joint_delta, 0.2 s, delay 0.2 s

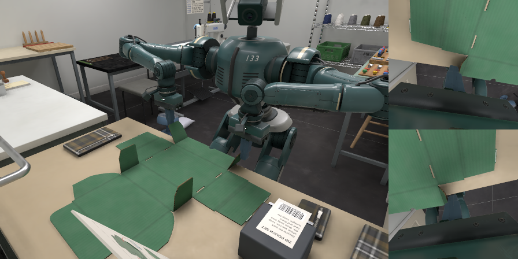R joints 105 50 -103 132 -83 80 -98, 326 -154 66, -1 5 -100, -3 -100 -5, 0. L joints 100 55 -98 131 -84 84 -107, 336 178 65, -1 -5 -100, -3 -100 5, 0. Torso joints 264. Base. Camera 930 487 501, -67 -58 -47, -65 76 -1

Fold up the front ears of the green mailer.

R479392519463496471571500 L496394502482500462586500 B500500500
